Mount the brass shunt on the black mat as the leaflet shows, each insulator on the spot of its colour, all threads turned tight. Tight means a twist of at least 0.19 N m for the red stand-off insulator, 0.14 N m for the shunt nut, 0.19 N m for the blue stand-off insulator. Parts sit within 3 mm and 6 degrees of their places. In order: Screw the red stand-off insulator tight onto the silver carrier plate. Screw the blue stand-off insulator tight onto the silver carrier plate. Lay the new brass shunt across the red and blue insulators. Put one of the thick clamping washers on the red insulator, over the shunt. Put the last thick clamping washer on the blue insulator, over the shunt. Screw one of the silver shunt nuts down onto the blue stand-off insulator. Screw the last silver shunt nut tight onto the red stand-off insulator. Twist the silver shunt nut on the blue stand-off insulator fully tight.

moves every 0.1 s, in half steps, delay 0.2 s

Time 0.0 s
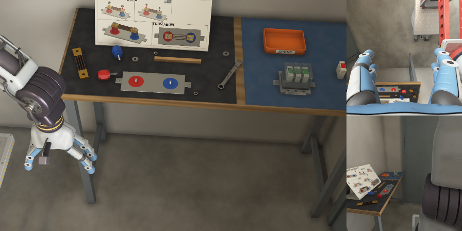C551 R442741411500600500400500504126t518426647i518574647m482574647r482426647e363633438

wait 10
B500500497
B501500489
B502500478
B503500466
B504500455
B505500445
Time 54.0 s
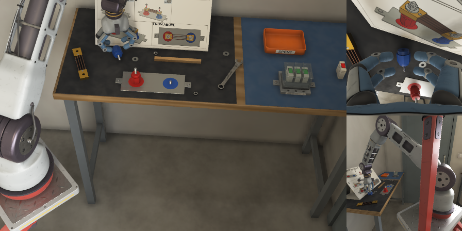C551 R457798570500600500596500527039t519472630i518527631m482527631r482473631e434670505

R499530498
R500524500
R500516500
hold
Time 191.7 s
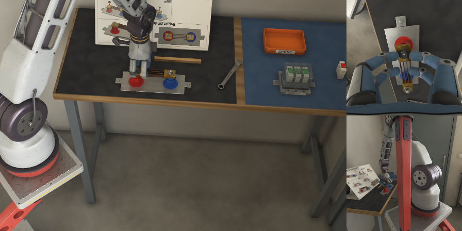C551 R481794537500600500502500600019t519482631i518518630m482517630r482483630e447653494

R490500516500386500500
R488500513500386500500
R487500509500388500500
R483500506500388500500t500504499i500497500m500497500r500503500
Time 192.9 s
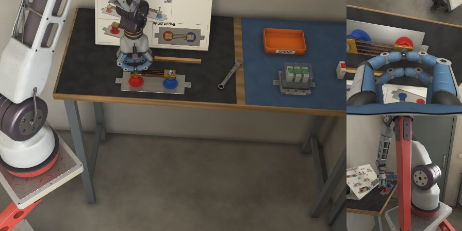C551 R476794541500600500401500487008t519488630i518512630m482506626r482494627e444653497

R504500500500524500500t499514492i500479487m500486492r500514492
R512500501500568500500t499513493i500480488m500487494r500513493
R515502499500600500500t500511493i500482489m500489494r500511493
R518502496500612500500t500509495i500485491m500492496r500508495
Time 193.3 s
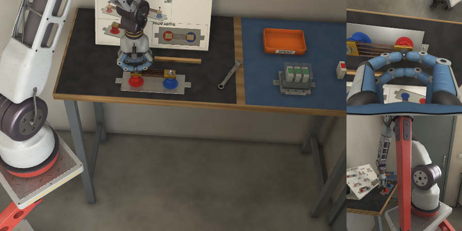C551 R476793541500600500400500499007t518489630i518512630m482506627r482495627e444653497

R516502492500614500500t500507496i500488493m500495497r500505497
R515502490502614499500t500505497i500490495m500497499r500503498
R512502487502614499500t500504498i500492496m500499500r500502499
R509502487500614500500t500503498i500493496r500501499
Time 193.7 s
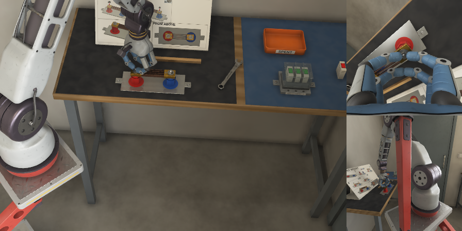C551 R480793540499600500428500570007t518489630i518512630m482505627r482494628e446654497

R505502484500614500500i500493497m500499500r500501500
R503502483499612498500i500494497m500499500
R498502483499612498500t500505498i500493497m500498499r500503499
R496502484500614500500i500492496r500504498
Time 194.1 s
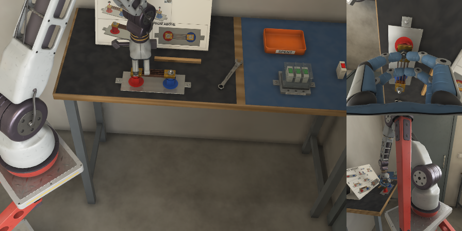C551 R481794538499600500491500600008t518488630i518512630m482506628r482493628e447653495

R493502486500614500500
R489502487500614500500
R486502489500614500500r500503498
R485502492500614500500
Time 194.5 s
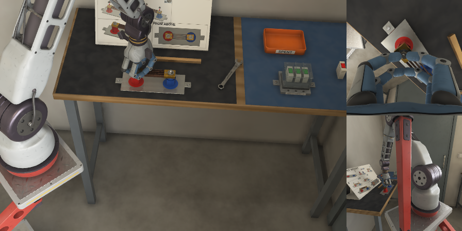C551 R480794534500600500566500576008t518488630i518512630m482506628r482494628e446652493

R485502496500612500500
R484502499499612498500
R484502504499614498500
R483502506500614500500
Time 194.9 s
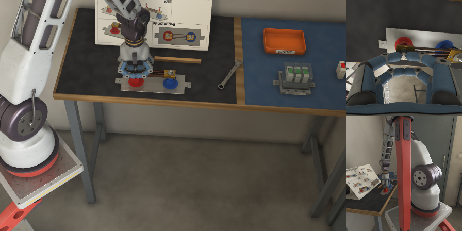C551 R477794533500600500600500495008t518488630i518511630m482506628r482494628e445651493

R487502509500614500500
R488502513500614500500
R491502513500612500500t500505498i499493497r500502499
R495502516500612500500i499493497
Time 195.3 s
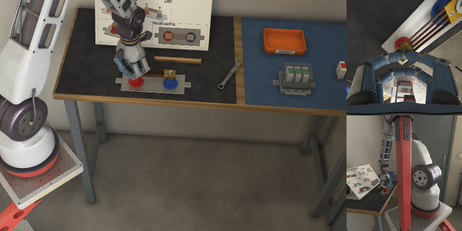C551 R473794534500600500565500424008t518488630i518511630m482506628r482494628e443651493

R497502517500614500500i499494497m500498499
R500502518500614500500i499493497
R503502514500590500500t500502499i500496498m500499499r500501499
R502502508500548500500t500499500i500499500m500499500r500501500
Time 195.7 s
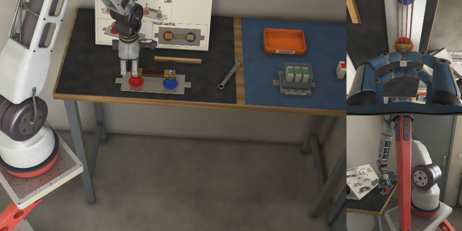C551 R472794537500600500501500400008t518488630i518512630m482506628r482494628e442651495

R501502502500516500500i500501500m500501500r500499500
R500502500500504500500t500499500
R499502498500478500500t500499500i500501500m500501500r500499500
R497502490500434500500t500498500i500502500m500502500r500498500
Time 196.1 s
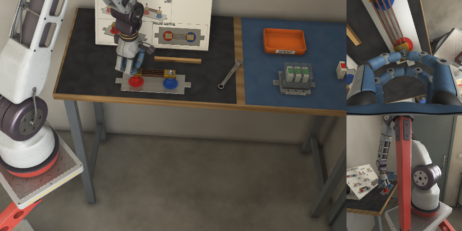C551 R473794539500600500460500408010t518487630i518513631m482507629r482493629e442652496

R499500485500400500500t500494500i500505500m500505500r500495500
R501500484500388500500t500495500i500506500m500508501r500492501
R505500482498386501500t500498500i500503500
R507500483498386501500t500501500m500505501r500495501
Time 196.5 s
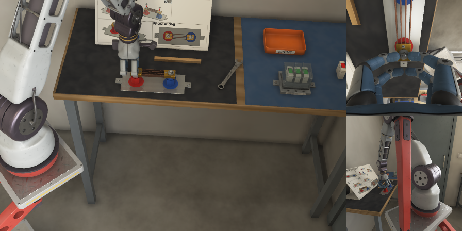C551 R472794537501600500508500400017t518483630i518516631m482510629r482490629e442651495

R511500486500386500500i500499500m500503501r500497501
R513500491501386502500
R516500492500386500500
R518500496500386500500
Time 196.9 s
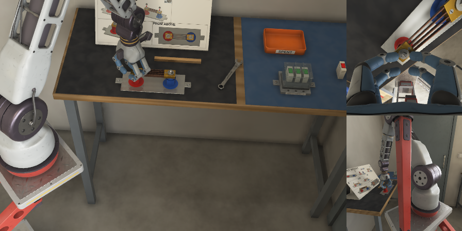C551 R474794534501600500571499430019t518482630i518518631m482516630r482484630e443651494

R517500498500386500500
R517500503500386500500
R516500505500386500500
R515500508500386500500
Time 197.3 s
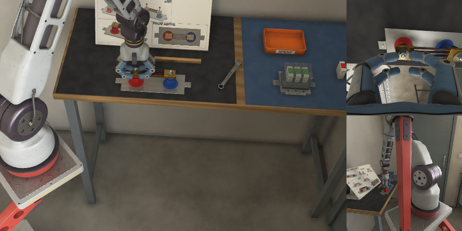C551 R478794533500600500599500513019t518483630i518517631m482517630r482483630e445651493

R513500512500388500500
R511500513500388500500
R508500516498386501500
R504500518500386500500
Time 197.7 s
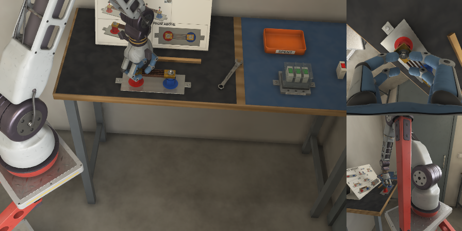C551 R480794534500600501567499574019t518483630i518517631m482517630r482483630e446652493

R500500518500386500500
R497500517500386500500
R495500516500386500500
R489500514500386500500
